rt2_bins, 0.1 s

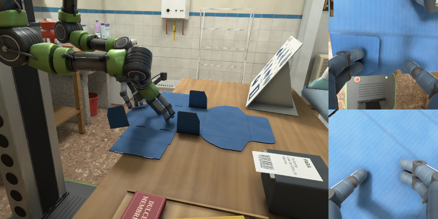R 525 -33 883, 42 34 -84, 72 -68 9, 49, tips 0 -34 145, 12 32 147, -12 33 147. L 386 39 881, 37 -20 -91, -8 -98 18, 61, tips 0 39 145, 12 -38 147, -12 -39 146. Base. Camera 715 -779 1206, -23 90 -37, 97 25 3

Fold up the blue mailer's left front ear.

0 128 128 128 128 128 128 144 128 128 128 128 128 128 128 128 128 127 129 135 126 128 127 136 128 128 128 128 128 128 128 128 128 128 128 128
